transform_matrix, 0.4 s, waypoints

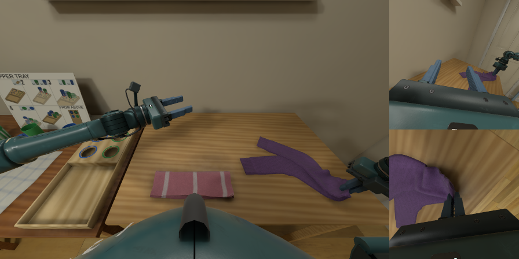R 294 -513 151, 8 6 -100, -76 -64 -10, 4. L 490 35 360, 48 -88 0, -88 -48 -2, 60. Base. Head 0 43. Camera 112 0 596, 73 0 -68, 0 -100 0
right matrix: 0.642 -0.763 0.080 0.294 -0.767 -0.639 0.058 -0.513 0.007 -0.099 -0.995 0.151; gripper: 0.004
left matrix: -0.015 -0.876 0.481 0.490 -0.009 -0.481 -0.877 0.035 1.000 -0.018 -0.001 0.360; gripper: 0.060
base: 0.000 0.000 0.000
head: -0.001 0.751

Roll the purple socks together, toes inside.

right matrix: 0.623 -0.779 0.069 0.326 -0.782 -0.620 0.056 -0.452 -0.001 -0.089 -0.996 0.219; gripper: 0.000
left matrix: -0.015 -0.876 0.481 0.490 -0.009 -0.481 -0.877 0.036 1.000 -0.017 -0.001 0.360
head: -0.001 0.750
